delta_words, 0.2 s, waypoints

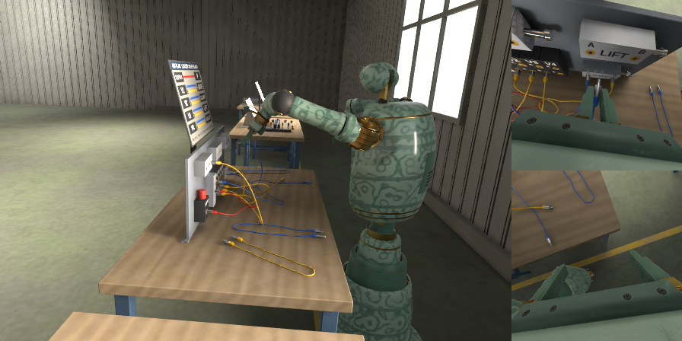R 450 361 1991, -40 91 9, 21 -1 98, 110. L -43 329 1679, -57 81 11, 19 0 98, 12. Base. Camera 1429, 1 27 96, 100 -4 0

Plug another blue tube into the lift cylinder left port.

L left 16 up 2 near 4 ccw 6 close 12 B500500500
